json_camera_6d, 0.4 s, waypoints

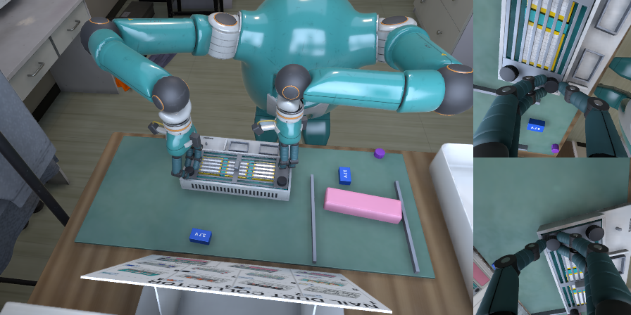R -121 28 836, 4 65 76, 37 -71 60, 16, tips 0 -17 146, 12 16 147, -12 16 146. L 121 1 851, 3 65 76, -10 -76 65, 16, tips 0 18 146, 12 -16 147, -12 -15 147. Base. Camera 1519, -3 -65 -76
{"right": {"position": [-0.121, 0.028, 0.836], "rotation": [-0.929, -0.256, 0.265, 0.367, -0.714, 0.597], "gripper": 0.016, "thumb": [0.000, -0.017, 0.146], "index": [0.012, 0.016, 0.147], "middle": [-0.012, 0.016, 0.146]}, "left": {"position": [0.121, 0.001, 0.851], "rotation": [-0.995, 0.098, -0.038, -0.099, -0.755, 0.648], "gripper": 0.016, "thumb": [0.000, 0.018, 0.146], "index": [0.012, -0.016, 0.147], "middle": [-0.012, -0.015, 0.147]}, "base": [0.000, 0.000, 0.000]}

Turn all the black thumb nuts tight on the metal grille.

{"right": {"position": [-0.120, 0.028, 0.837], "rotation": [-0.831, -0.405, 0.381, 0.555, -0.644, 0.527], "gripper": 0.000, "thumb": [0.000, 0.012, 0.129], "index": [0.012, -0.004, 0.137], "middle": [-0.012, -0.005, 0.136]}, "left": {"position": [0.121, 0.001, 0.850], "rotation": [-0.993, -0.066, 0.098, 0.114, -0.756, 0.645], "gripper": 0.000, "thumb": [0.000, -0.011, 0.130], "index": [0.012, 0.003, 0.137], "middle": [-0.012, 0.004, 0.137]}, "base": [0.000, 0.000, 0.000]}
